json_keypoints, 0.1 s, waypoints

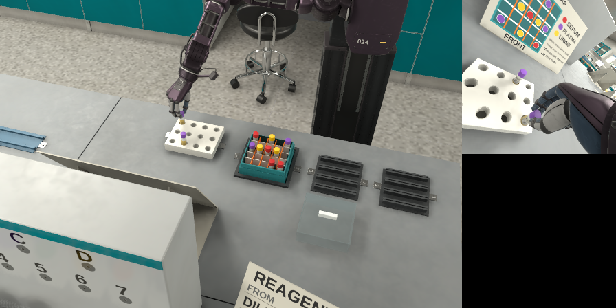R 361 -605 70, 0 0 -100, 82 -57 0, 11, tips 13 29 105, 20 52 106, 6 53 106, -8 34 54, -18 33 48. Base. Camera 1581 -300 1158, -69 -8 -72, -11 99 -1
{"arm": {"points": [361.2, -604.0, 189.8, 348.6, -595.7, 69.8, 374.0, -613.4, 69.8], "thumb": [12.6, 28.7, 105.0], "index": [20.1, 51.9, 105.6], "middle": [5.6, 52.5, 106.2], "ring": [-8.3, 33.6, 54.1], "little": [-17.5, 32.8, 48.3]}, "base": [0.0, 0.0, 0.000]}

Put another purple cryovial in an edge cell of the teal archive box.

{"arm": {"points": [362.2, -602.3, 237.1, 354.2, -597.1, 117.1, 370.6, -608.5, 117.1], "thumb": [13.2, 39.0, 102.2], "index": [19.1, 47.0, 103.7], "middle": [4.9, 46.4, 103.5], "ring": [-8.3, 33.5, 51.3], "little": [-17.5, 32.8, 45.8]}, "base": [0.1, -0.1, 0.000]}
